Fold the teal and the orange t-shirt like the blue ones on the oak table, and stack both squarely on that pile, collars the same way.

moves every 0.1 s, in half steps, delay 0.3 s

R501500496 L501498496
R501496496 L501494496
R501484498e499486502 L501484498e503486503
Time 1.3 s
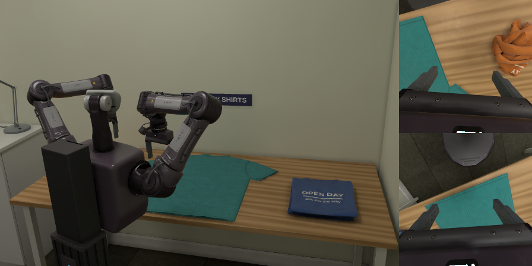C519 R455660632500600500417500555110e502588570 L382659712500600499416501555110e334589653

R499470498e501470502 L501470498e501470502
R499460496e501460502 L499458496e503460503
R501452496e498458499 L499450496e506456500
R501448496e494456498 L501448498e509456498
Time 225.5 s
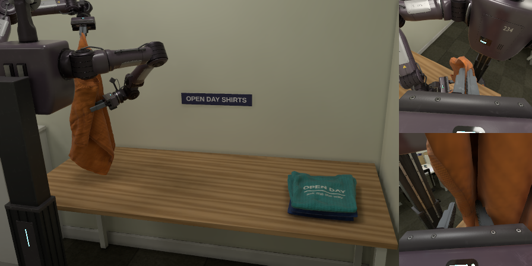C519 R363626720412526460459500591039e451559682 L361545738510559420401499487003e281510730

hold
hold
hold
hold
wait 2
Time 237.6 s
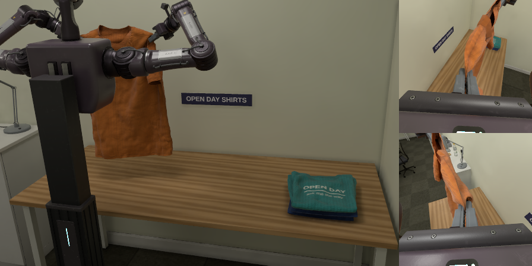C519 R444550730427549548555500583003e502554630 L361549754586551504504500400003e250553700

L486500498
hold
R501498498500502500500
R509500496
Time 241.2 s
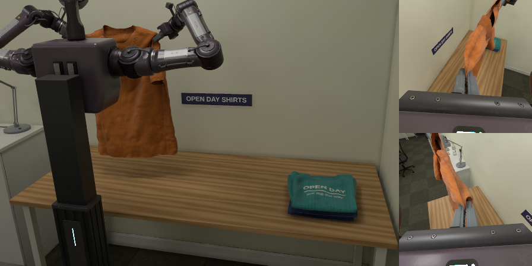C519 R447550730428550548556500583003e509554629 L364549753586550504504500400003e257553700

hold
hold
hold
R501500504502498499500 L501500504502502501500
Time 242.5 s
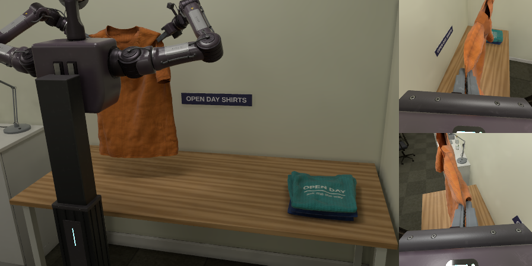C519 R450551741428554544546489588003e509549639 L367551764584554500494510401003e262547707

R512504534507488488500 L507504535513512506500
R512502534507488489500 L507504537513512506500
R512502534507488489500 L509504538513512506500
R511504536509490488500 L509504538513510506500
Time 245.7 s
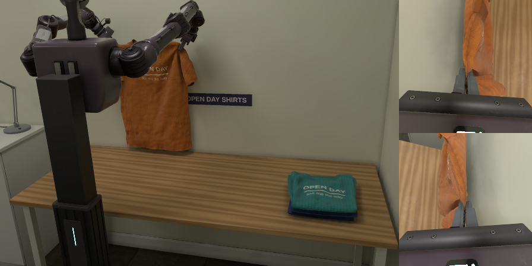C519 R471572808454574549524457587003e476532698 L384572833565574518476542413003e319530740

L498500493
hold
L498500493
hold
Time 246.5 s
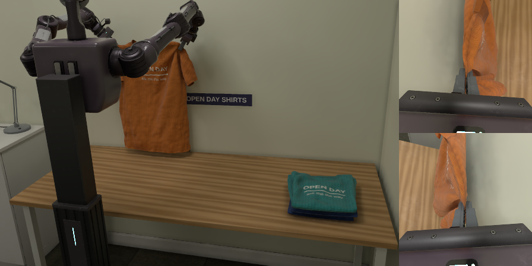C519 R471572808454574549524457587003e475532698 L384572833565574518476542413003e318530740

L498498493
R496504491 L496502491
R496510484 L495508486
R496518478500500500500 L494518478
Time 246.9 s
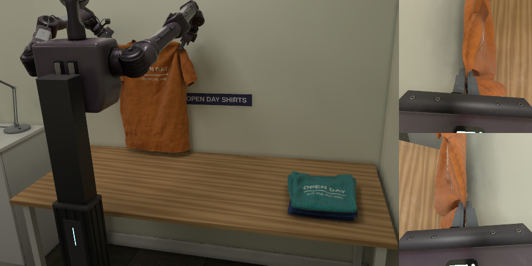C519 R471572809454574549524458587003e475532698 L384572833565574518476542413003e319530740

R493524471 L493524471
R489528462498500501500 L489526464
R488526453 L487524457498500501500
R484522450496500501500 L486522451496500501500
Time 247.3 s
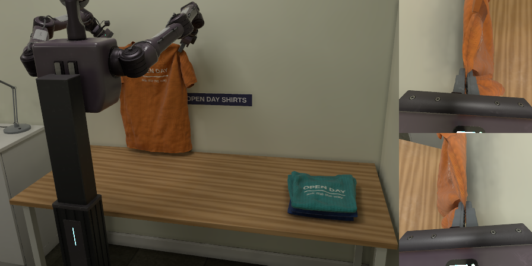C519 R471575806454574549524458587003e479532696 L383575830565574518476542413003e314530740

R485520448496500501500 L487522449496500501500
R486522451496500501500 L486522451495500503500
R488524451496500499500 L486524453495500503500
R488524453496500499500 L486524453497500503500
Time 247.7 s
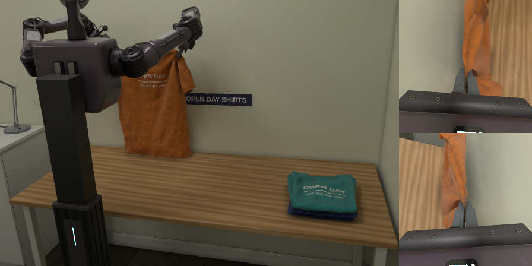C519 R468581797454575547525460588003e489535687 L381581821564575517476540412003e303532738

R486524453494500498500 L486522453497500503500
R486524451494500498500 L486522453497500503500
R486522451496502499500 L486524453497500505500
R488524453496502499500 L486524453
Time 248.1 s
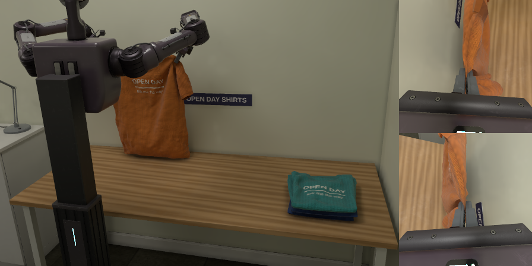C519 R466586787454577545525463589003e496538679 L378587811562577515475537410003e294534734

R490526454496500499500 L486524453497498503500
R488526453496500499500 L485526455
R487526455496500499500 L487526457497500503500
R487526455496500499500 L487528455
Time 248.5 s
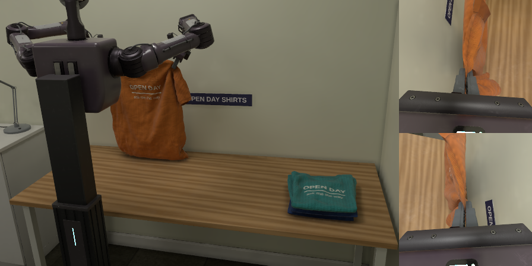C519 R463592777456579543525465590003e501541672 L375592801560579513475535410003e286536731

R487526455 L487528455499500504500
R487526455498500499500 L485526455
R488524453496500499500 L485524455497500503500
R490526454497500497500 L487526455497498503500
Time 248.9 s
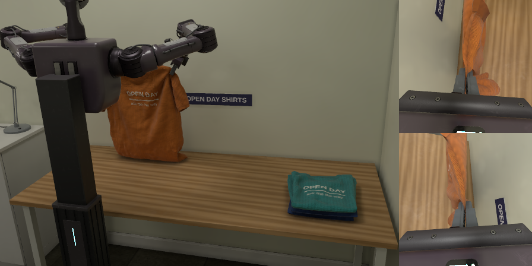C519 R460598768457581541525468591003e505544665 L372599792558580512475532409003e280540727

R489526456497500497500 L487526455
R489528456 L487528455499500504500
R487528457498502499500 L487528457
R489528458496502499500 L486530459497500503500
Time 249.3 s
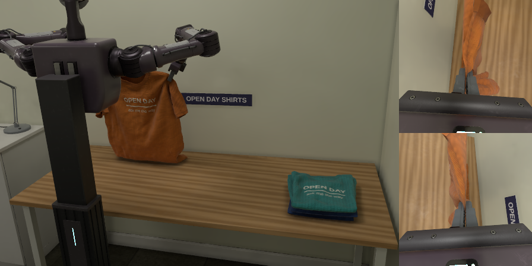C519 R458605758458582539525469592003e507547658 L370605782556582512475531408003e275543723

R489530458e503506480 L488532460
R488532460499500498500 L488532460499500502500
R490532460499500498500 L488530460499498502500
R491532458498500499500 L488530460499498504500
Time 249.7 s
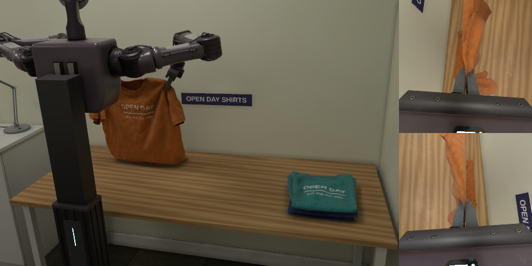C519 R455611749459583537526471592003e509551652 L367612773554583511474529408003e270546720

R489532458496500499500 L488532460499500504500
R490532460 L488532460
R490532460499500498500 L488532461499500502500
R490530460499500498500 L488532461499500504500
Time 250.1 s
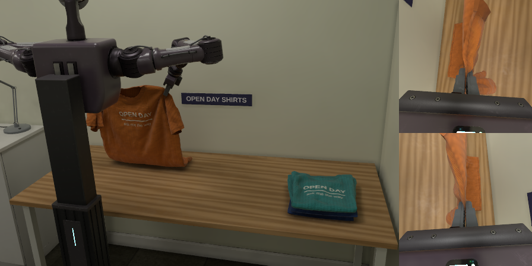C519 R453619740460584536526472592003e510553646 L365619765553584511475528407003e267550716

R491528464 L489528464e492502490
R491524471498500499500 L491522471499500502500
R494516478 L493516480
R496508484498500499500 L495510486
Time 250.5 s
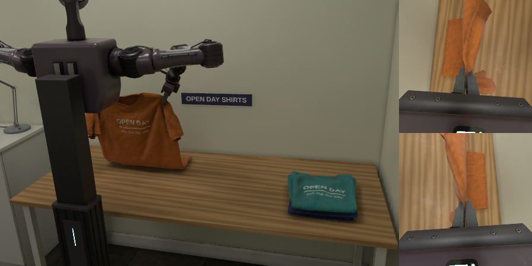C519 R451627731462585535525473593003e510557640 L362627756551586510474527407003e263553711

L498504493
hold
hold
hold
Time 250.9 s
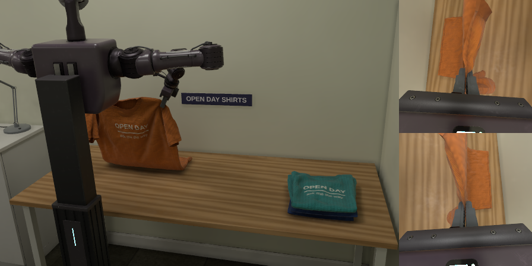C519 R450629728462586534526474593003e510558639 L361630753550586510474526407003e262554710

hold
hold
L499496498
hold
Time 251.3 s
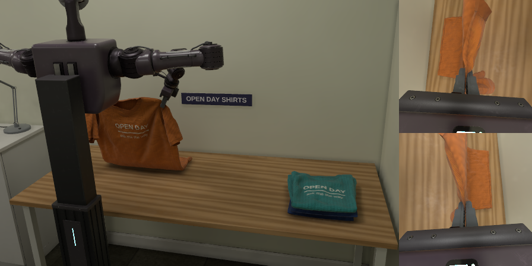C519 R450629728462586534526474593003e510558639 L361630753550586510474526407003e262554710

hold
hold
hold
hold
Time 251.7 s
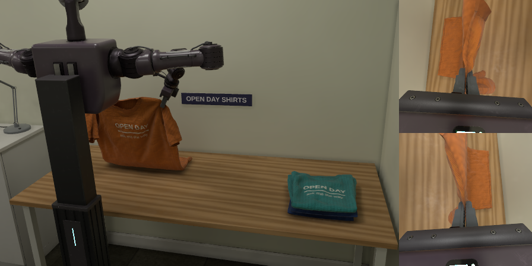C519 R450629728462586534526474593003e510558639 L361630753550586510474526407003e262554710

hold
hold
R498506491 L498506493499498502500
R496514484501500498500 L495512486
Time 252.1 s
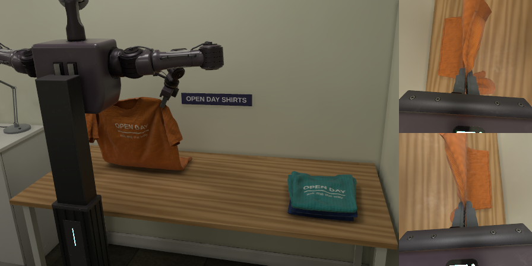C519 R450629728462586534526474593003e510558639 L361630753550586510474526407003e262554710

R496522478 L494520478501500502500
R493528473499502498500 L491528473501500502500
R492532467499502498500 L490534468501498502500
R491536464499500496500 L488536466501498504500
